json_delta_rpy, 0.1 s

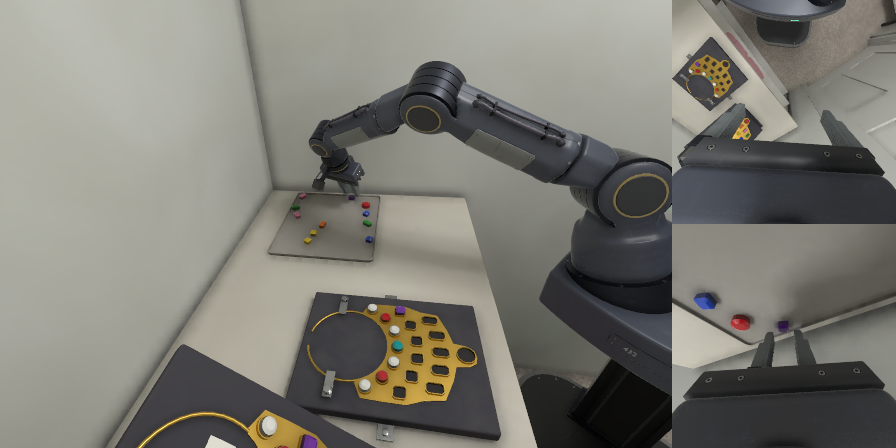R 146 -775 34, -46 -13 -88, 28 -96 0, 28. L 376 30 467, 0 0 -100, 0 100 0, 110. Base. Camera 722 -117 518, -50 -65 -57, -77 64 -5

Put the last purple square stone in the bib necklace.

{"right": {"position": {"x": 0.4, "y": 0.1, "z": -1.8}}}
